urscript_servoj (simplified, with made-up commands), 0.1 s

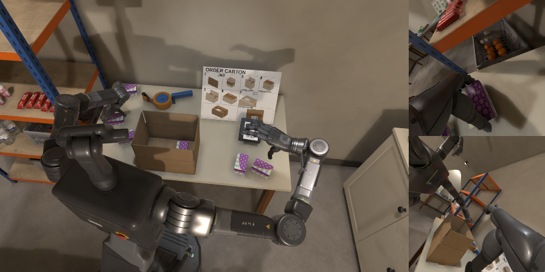R joints 45 73 -32 77 -22 95 99, 380 -363 1171, 0 71 -71, 0 71 71, 96, tips 15 -36 106, 21 130 107, 4 131 108, -12 131 105, -30 124 85. L joints 76 41 -108 58 -107 85 -32, 501 449 837, 11 -5 -99, 53 -84 10, 93, tips 15 10 124, 21 -97 125, 4 -99 126, -13 -99 122, -28 -95 107. Torso joints 371. Base. Camera -220 -386 2047, 53 21 -82, 37 -93 0
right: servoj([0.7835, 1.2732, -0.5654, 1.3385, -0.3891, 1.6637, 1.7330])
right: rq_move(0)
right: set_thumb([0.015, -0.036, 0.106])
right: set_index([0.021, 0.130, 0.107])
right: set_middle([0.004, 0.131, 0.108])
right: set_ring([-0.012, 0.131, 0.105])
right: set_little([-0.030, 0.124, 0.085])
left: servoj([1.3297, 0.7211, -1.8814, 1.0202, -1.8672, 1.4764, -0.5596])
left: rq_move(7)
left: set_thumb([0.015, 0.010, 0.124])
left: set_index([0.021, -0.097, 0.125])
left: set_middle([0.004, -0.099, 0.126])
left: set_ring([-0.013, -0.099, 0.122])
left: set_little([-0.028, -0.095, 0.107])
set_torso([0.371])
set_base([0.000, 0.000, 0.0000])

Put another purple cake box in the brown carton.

right: set_thumb([0.016, -0.036, 0.106])
right: set_index([0.021, 0.131, 0.107])
right: set_middle([0.004, 0.131, 0.109])
right: set_little([-0.030, 0.126, 0.084])
left: servoj([1.3446, 0.7309, -1.8829, 1.0415, -1.8693, 1.4963, -0.5539])
left: rq_move(44)
left: set_thumb([0.016, -0.005, 0.128])
left: set_index([0.021, -0.089, 0.126])
left: set_middle([0.004, -0.098, 0.126])
left: set_ring([-0.012, -0.098, 0.122])
set_base([0.000, 0.000, -0.0002])
